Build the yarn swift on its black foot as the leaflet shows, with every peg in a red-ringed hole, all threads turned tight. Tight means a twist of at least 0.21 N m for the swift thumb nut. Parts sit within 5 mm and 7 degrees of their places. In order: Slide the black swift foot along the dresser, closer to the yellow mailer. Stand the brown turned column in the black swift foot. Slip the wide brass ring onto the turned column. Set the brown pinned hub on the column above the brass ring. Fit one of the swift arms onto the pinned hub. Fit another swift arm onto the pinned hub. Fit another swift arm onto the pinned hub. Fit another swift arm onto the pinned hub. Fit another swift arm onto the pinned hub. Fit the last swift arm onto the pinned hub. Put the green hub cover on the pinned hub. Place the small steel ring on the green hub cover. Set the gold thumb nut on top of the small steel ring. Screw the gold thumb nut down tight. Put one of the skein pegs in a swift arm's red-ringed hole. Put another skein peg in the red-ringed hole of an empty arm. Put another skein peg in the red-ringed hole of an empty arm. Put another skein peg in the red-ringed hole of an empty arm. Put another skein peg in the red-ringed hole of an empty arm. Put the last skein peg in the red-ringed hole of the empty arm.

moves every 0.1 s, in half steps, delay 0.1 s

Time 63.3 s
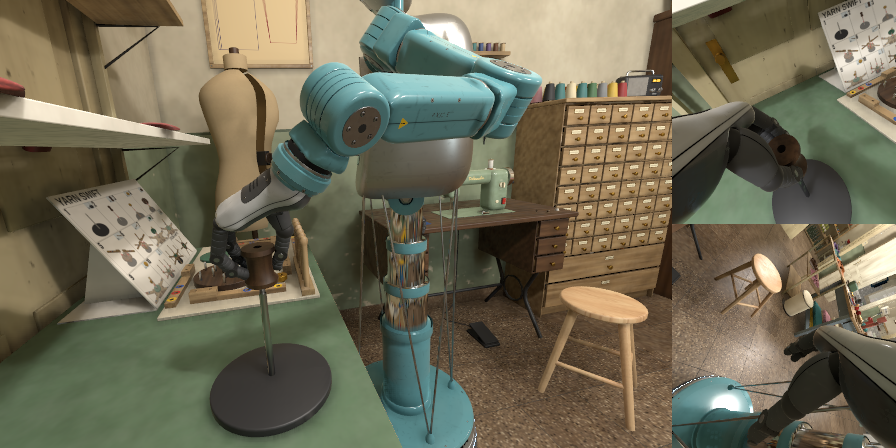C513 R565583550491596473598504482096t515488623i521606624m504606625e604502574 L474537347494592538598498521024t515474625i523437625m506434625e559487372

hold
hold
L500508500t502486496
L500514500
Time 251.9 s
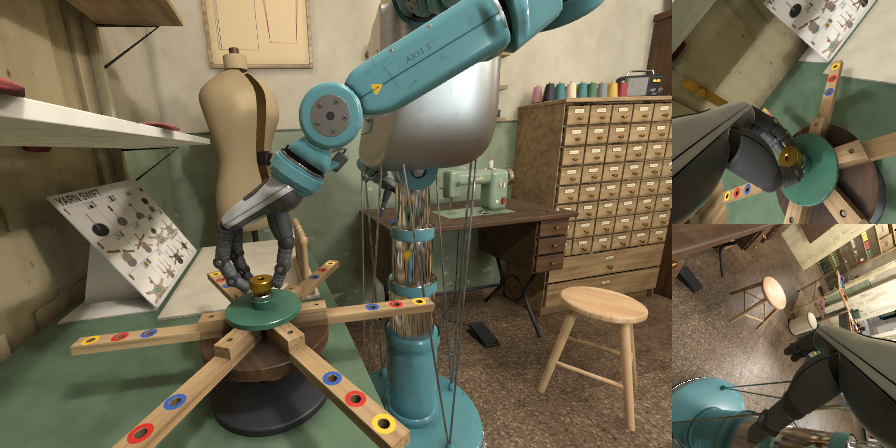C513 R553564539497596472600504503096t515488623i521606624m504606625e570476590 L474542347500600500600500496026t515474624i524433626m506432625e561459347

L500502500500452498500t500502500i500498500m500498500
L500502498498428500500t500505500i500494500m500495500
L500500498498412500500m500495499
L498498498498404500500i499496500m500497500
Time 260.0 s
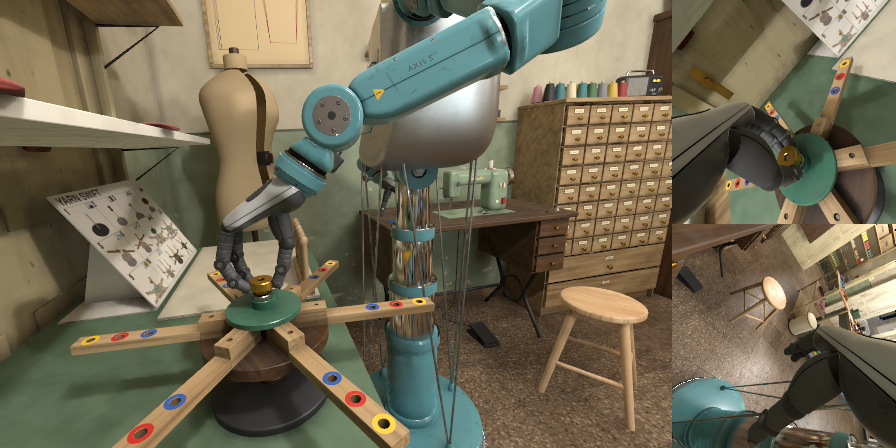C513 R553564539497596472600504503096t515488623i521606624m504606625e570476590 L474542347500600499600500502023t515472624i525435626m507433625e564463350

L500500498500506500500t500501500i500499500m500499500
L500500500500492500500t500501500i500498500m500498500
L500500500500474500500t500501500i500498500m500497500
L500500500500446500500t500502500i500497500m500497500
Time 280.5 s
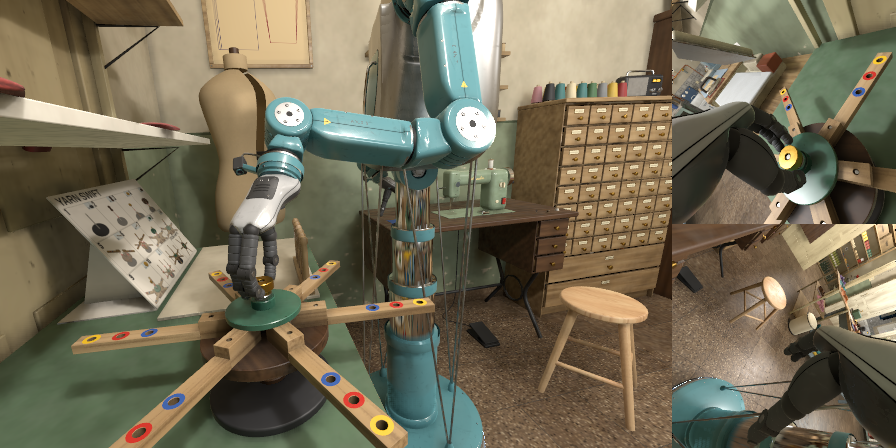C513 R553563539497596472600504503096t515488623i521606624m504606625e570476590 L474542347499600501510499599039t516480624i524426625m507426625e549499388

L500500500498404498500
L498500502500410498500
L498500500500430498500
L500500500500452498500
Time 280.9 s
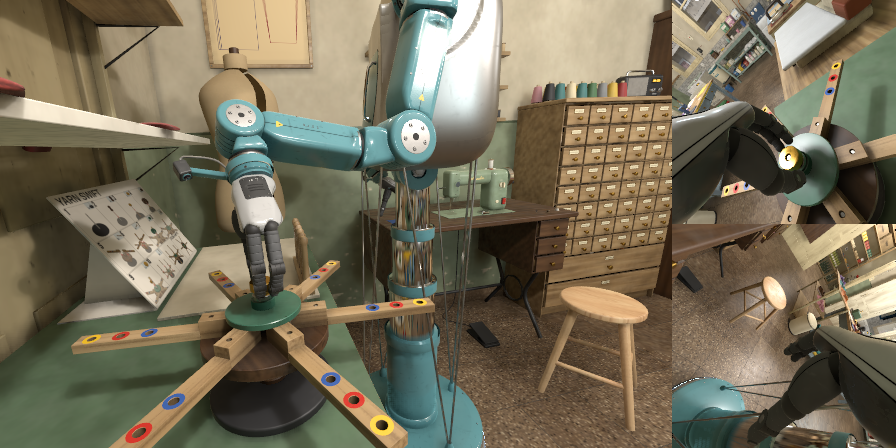C513 R553564539497596472600504503096t515488623i521606624m504606625e570476590 L474542347499600500445499584039t516480624i524426625m507426625e528500397

L502500500500476498500
hold
L500500500
hold
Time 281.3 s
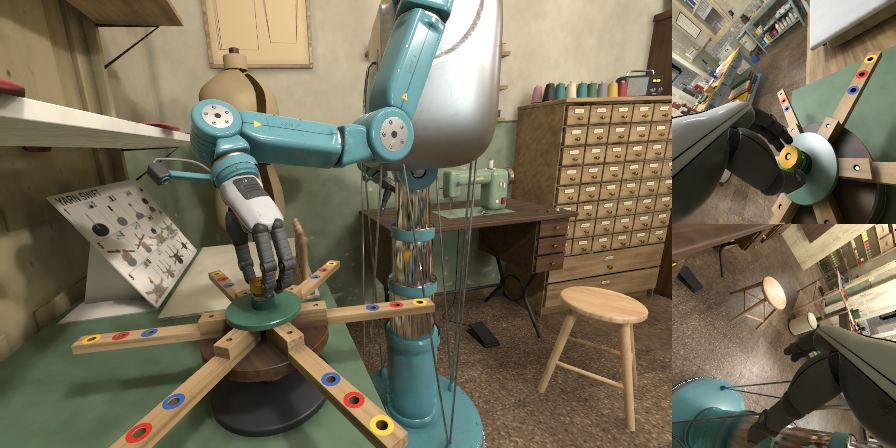C513 R553564539497596472600504503096t515488623i521606624m504606625e570476590 L474542347500600500428500570039t516480624i524426625m507426625e521498398

hold
Lt500495500i500504500m500504500
L500500498498502500500
L500500498498506500500i500504500m500504500
L500500500500506500500t499496500i500504500m500504500
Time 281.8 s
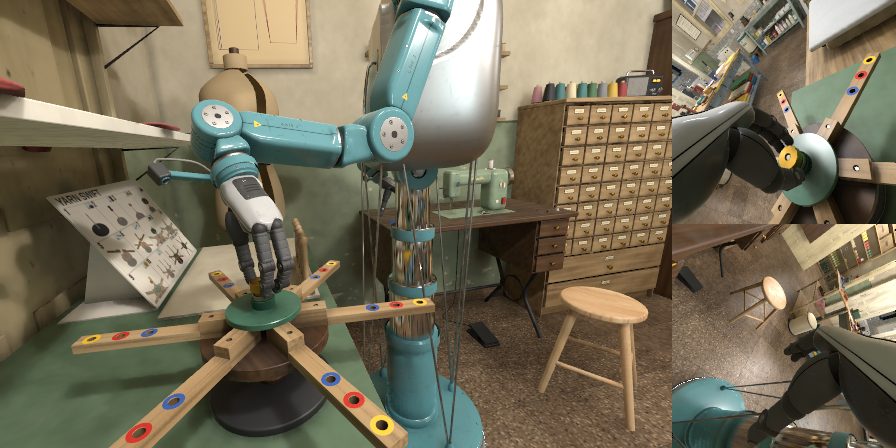C513 R553563539497596472600504503096t515488623i521606624m504606625e570476590 L474542346500600500429501571031t516476624i524430625m507430625e521498398

L500500502500514500500i500504500m500504500e518504493
L500500500500526500500t500501500i500504500m500504500
L500500500500536500500t500501500i499500500m499500500
L500500500500538502500t501490498i499504499m499504499
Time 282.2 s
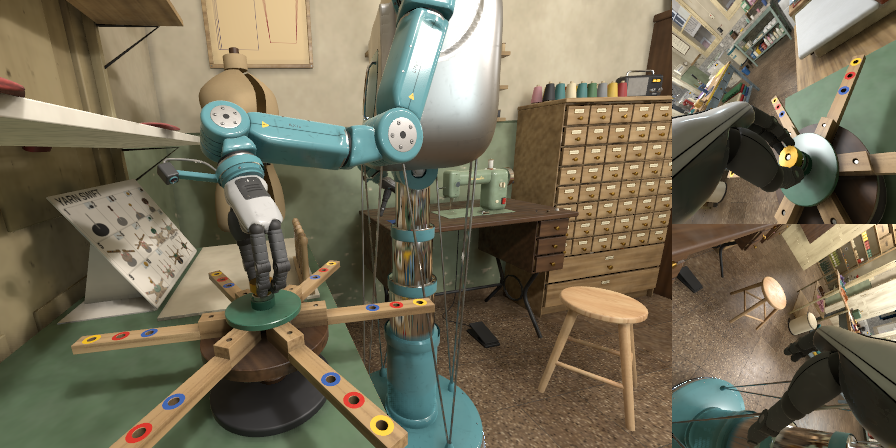C513 R553563539497596472600504503096t515488623i521606624m504606625e570476590 L474542346501600500440501580027t515475624i524433625m507433625e525499397

L498500500500538502500t502479495i499509498m499508497
L498500500500538500500t502474491i499512496m500511495
L498500500500538500500t501480493i499510497m500509496
L500500498500538500500t500479493i498511497m500510496
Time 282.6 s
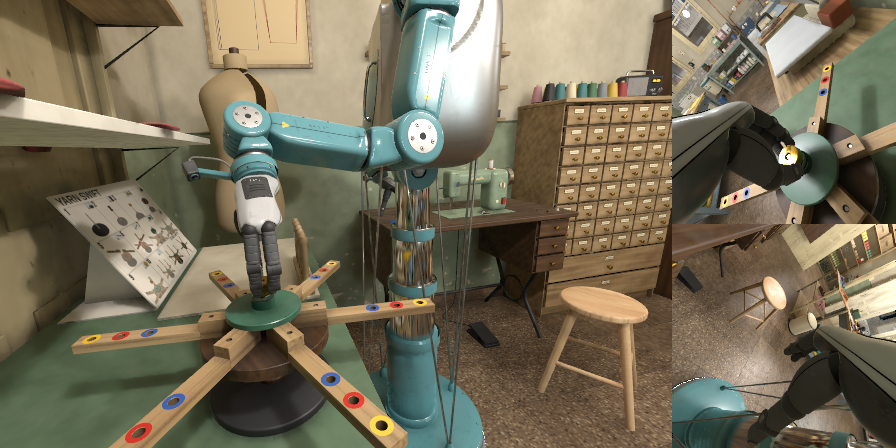C513 R553564539497596472600504503096t515488623i521606624m504606625e570476590 L474542347500600499464501593022t518471624i524433625m505434625e533500396

L498500498500538500500t498478493i498512497m500511496
L498500498500538500500t497478492
L500500500500532500500t496478492m501510496
L500500500500524500500
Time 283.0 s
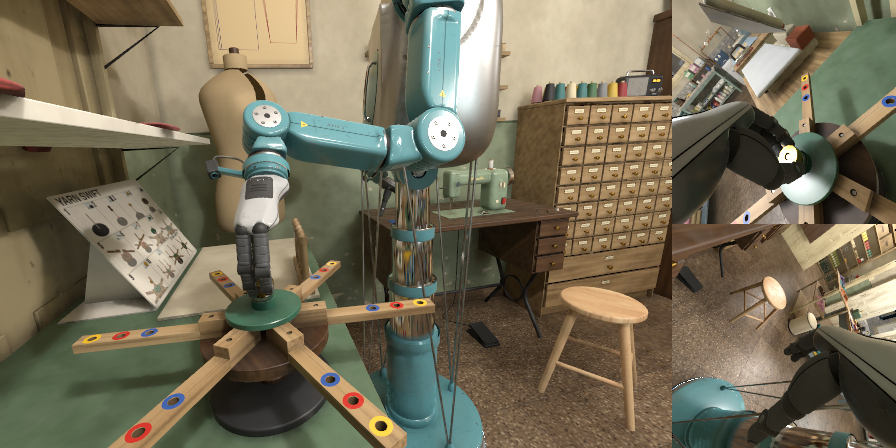C513 R553564539497596472600504503096t515488623i521606624m504606625e570476590 L474542347500600499490501600021t521471624i524434625m505435624e541501393

L498500500502516500500t493479492
L500500500500498500500
hold
Lt492479492
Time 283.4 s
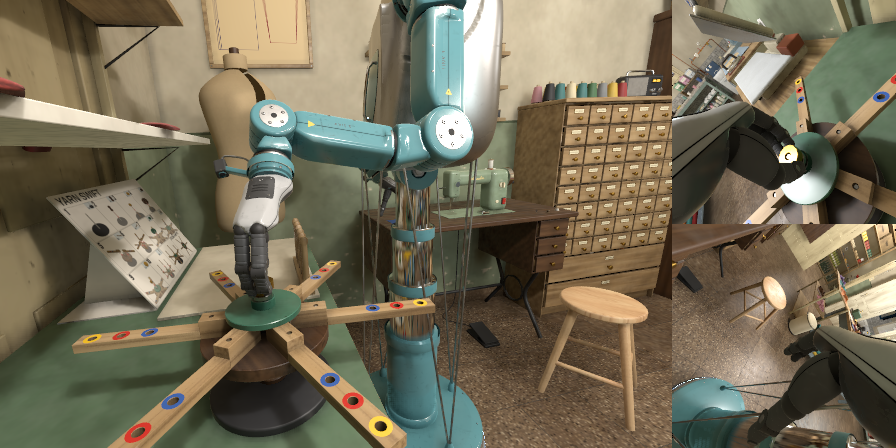C513 R553563539497596472600504503096t515488623i521606624m504606625e570476590 L474542347500600499495501600021t521471624i524434625m506435624e544500392

L500500500500500500500
hold
L500500500500502500500t492477491
L500500500502510500500t491476491
L500500500502518500500i498512496m500511496
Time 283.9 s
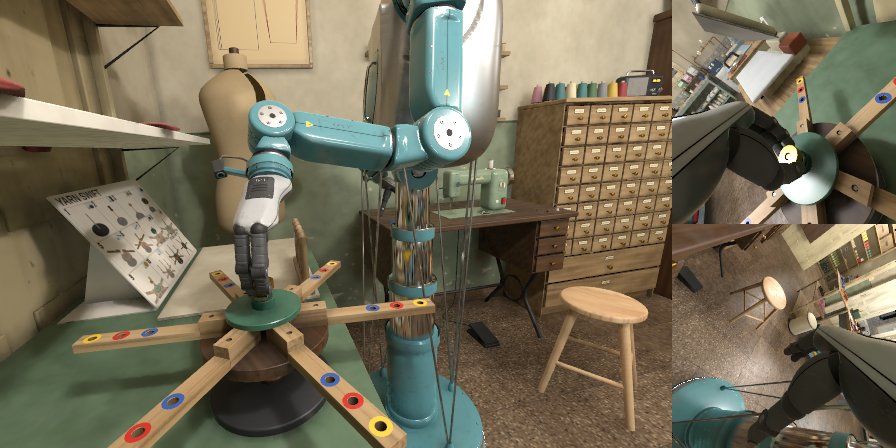C513 R553563539497596472600504503096t515488623i521606624m504606625e570476590 L474542347500600499495501600021t520471624i524434625m506435624e543501392

L502500500502522500500
L502500500500522500500
L502500500500522500500
L502500500500520500500t490476491
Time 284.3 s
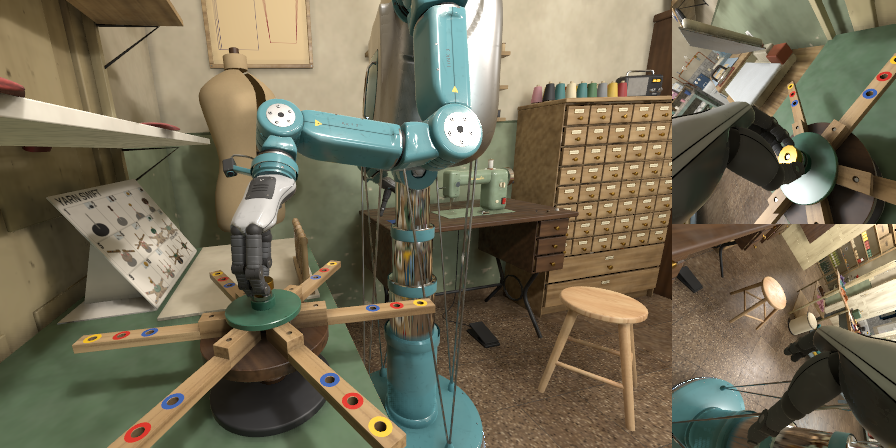C513 R553563539497596472600504503096t515488623i521606624m504606625e570476590 L474542347500600500509500600021t519471624i523434625m505435624e547500390

L502500500500516500500
L502500500500512500500
L504500500500510500500
L504500500502508500500t489477491
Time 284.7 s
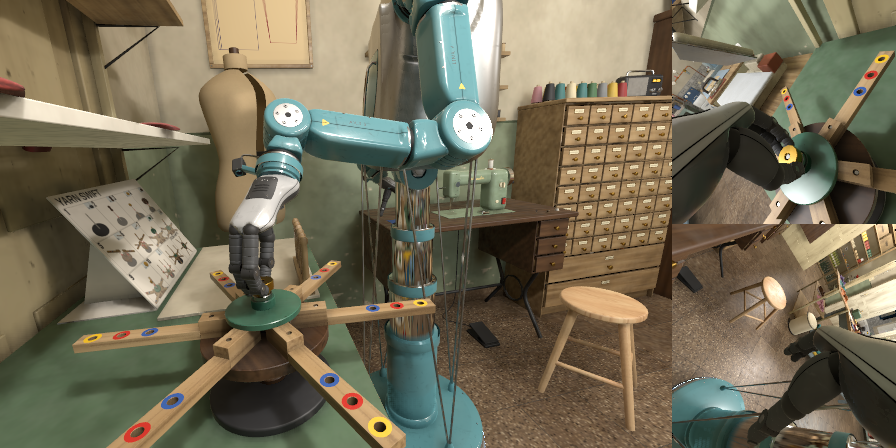C513 R553563539497596472600504503096t515488623i521606624m504606625e570476590 L474542347500600500520500598021t519470624i523434625m505435625e551499388

L504500498502508500500
L500500500500500500500
L500500500498496500500t488477490i499512496
hold
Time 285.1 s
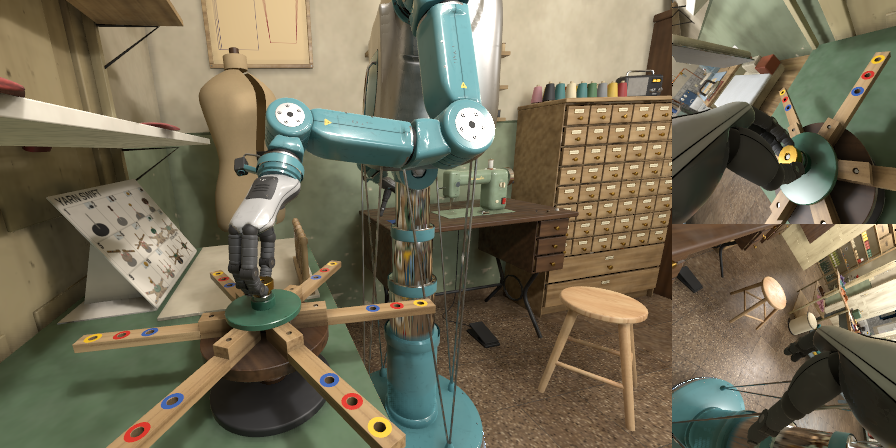C513 R553563539497596472600504503096t515488623i521606624m504606625e570476590 L474542347500600500520500598021t519471624i523434625m505435625e551499388

L502500500
hold
Lt492483494i499508498m501508497
Lt497495499i500502499m500502499
Lt500501500i500499500m500499500
Lt499501500i500499500m500499500
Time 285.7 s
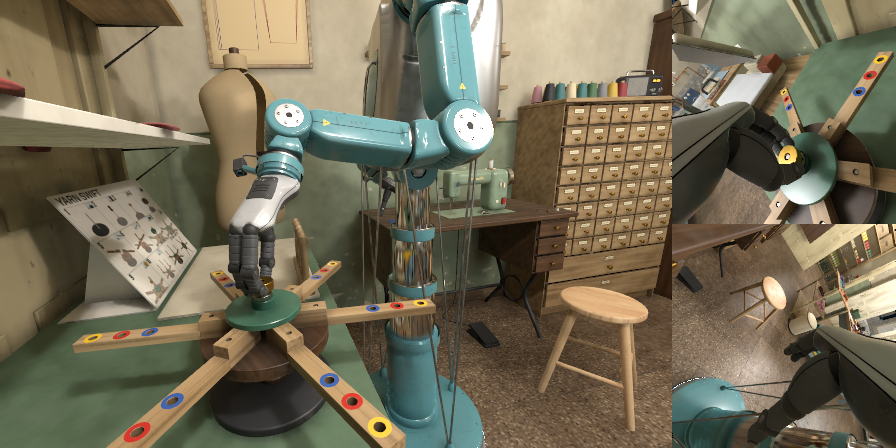C513 R553563539497596472600504503096t515488623i521606624m504606625e570476590 L474542347500600499519501598023t519471624i524433625m505434625e551499388

Lt499502500i500499500m500498500
Lt499502500i500498500m500498500
Lt498507500i500494500m500494500
Lt497508500i500493500m501495500
Lt497505500i500496500
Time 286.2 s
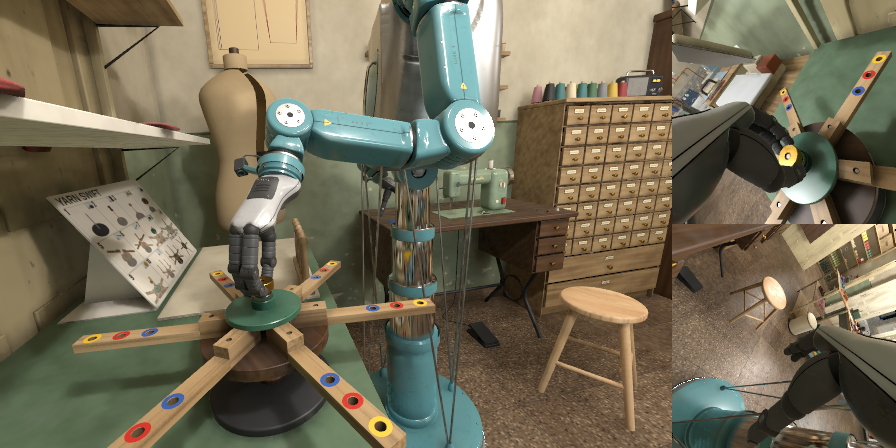C513 R553564539497596472600504503096t515488623i521606624m504606625e570476590 L474542347500600500520500598030t519475624i524430625m505430625e551499388

hold
Li500501500
Lm500499500
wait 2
L490492502
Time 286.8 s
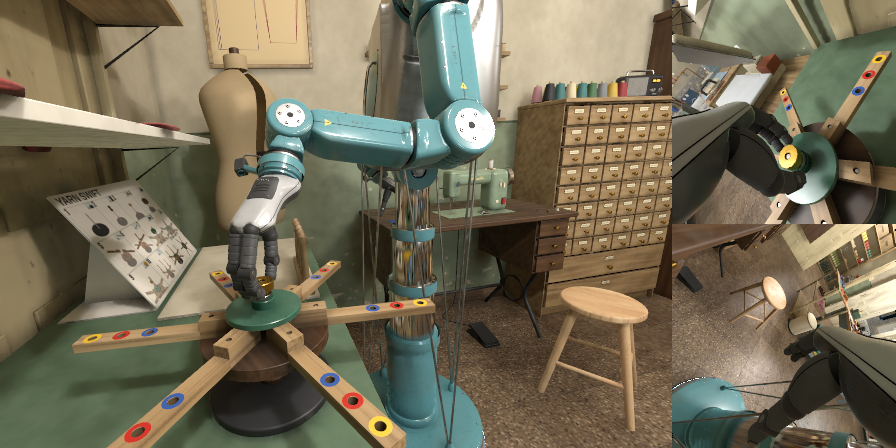C513 R553563539497596472600504503096t515488623i521606624m504606625e570476590 L474542347500600500520500598039t516480624i524426625m506426625e551499388

L480482505
L464466513500504500500
L455458523500508500500t499498500i500502500m500502500
L463464541500516500500t499496500i500504500m500504500
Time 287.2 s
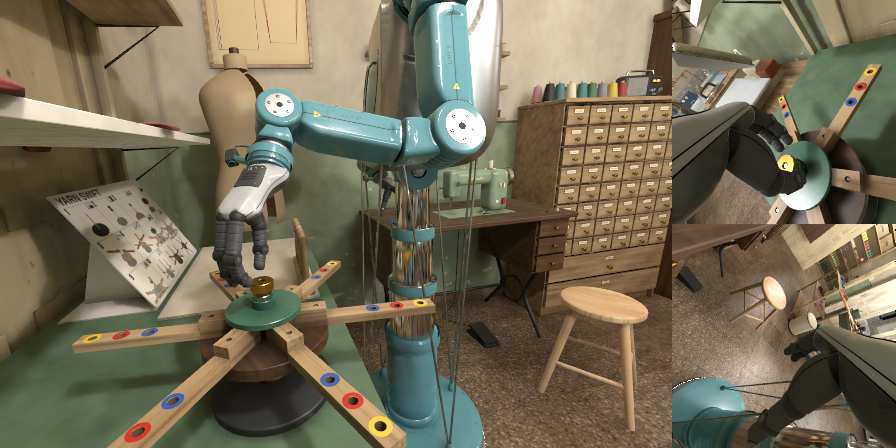C513 R553563539497596472600504503096t515488623i521606624m504606625e570476590 L469537349500600500522501598039t516480624i524426625m506426625e547499388

L484480561500524500500
L505498580502536500500t500498500i499500500m501500500
L519508591502544500500t501490498i499504499m500504499e558500504
L525514599500548500500t500501500i500499500m500499500
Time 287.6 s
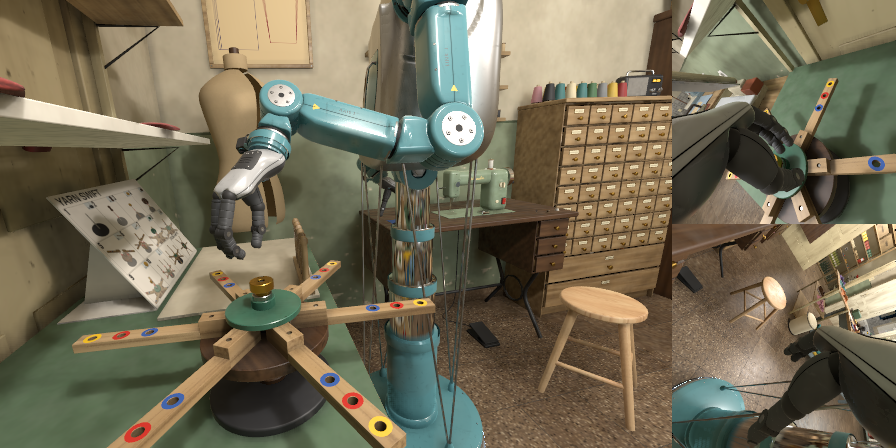C513 R553564539497596472600504503096t515488623i521606624m504606625e570476590 L467534363500600500542500591032t515476624i523429625m506429625e548500390

L527516605500552500500t501493499i500504500m500504499
L527516609502552500500t499504502i501499501m500500501
L527514609502552500500t500496500i500501500m500502500
L527516607502552500500t499504501i500499500m500499501e542486491
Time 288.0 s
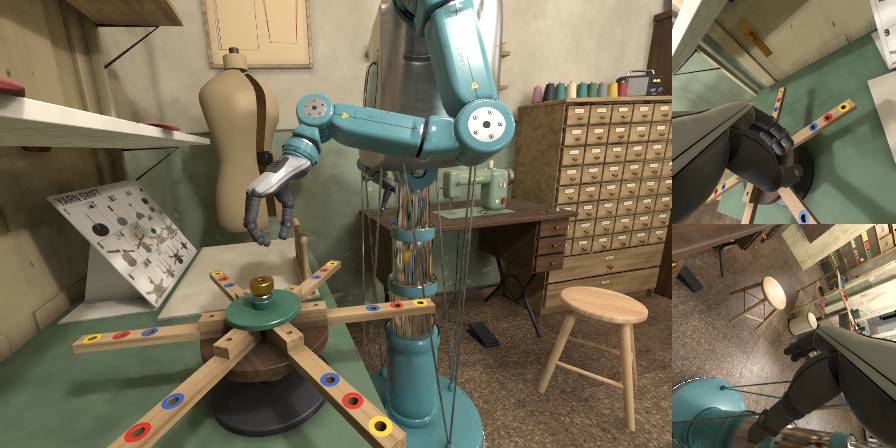C513 R553563539497596472600504503096t515488623i521606624m504606625e570476590 L472537385500600499572500569027t515473624i524431625m506431625e561499391

L525516605502552500500
L525514597502548500500
L523512585502542500500
L516510570502534500500
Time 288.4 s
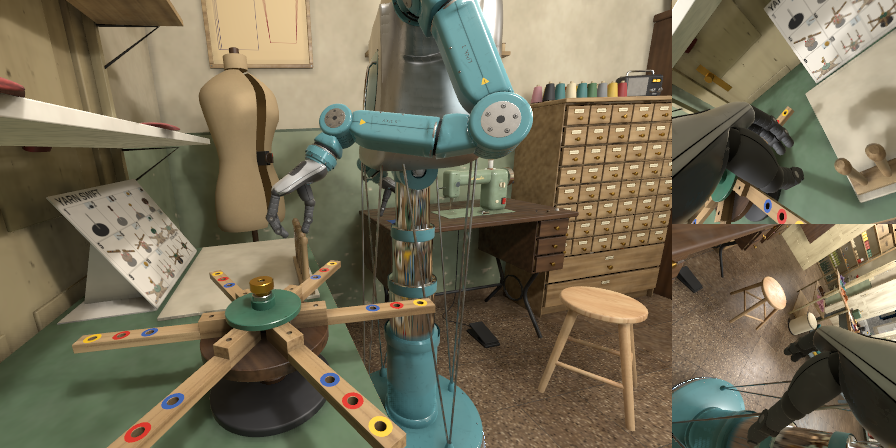C513 R553563539497596472600504503096t515488623i521606624m504606625e570476590 L478540407500600500592500539030t515475624i523431625m506431625e569496389

L512508554500528500500
L509506536500518500500
L505504522502510500500
L502502512
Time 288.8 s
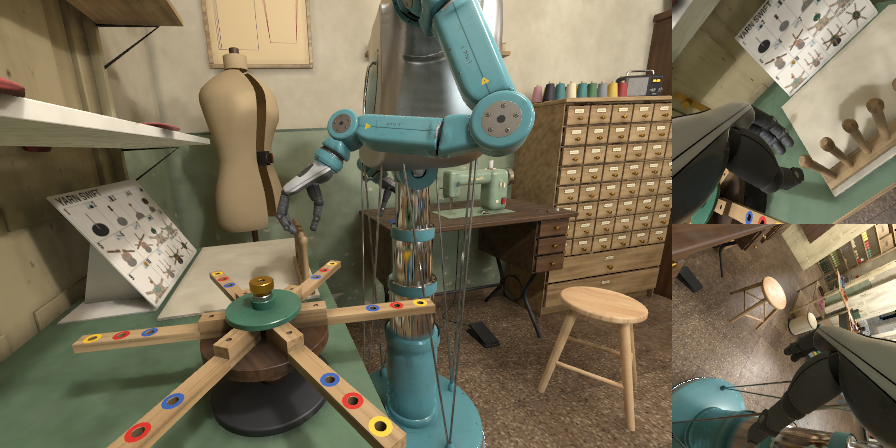C513 R553563539497596472600504503096t515488623i521606624m504606625e570476590 L480542417500600500598500522030t515476624i523431625m506431625e570496389

L500500504500502500500
hold
hold
L500512500
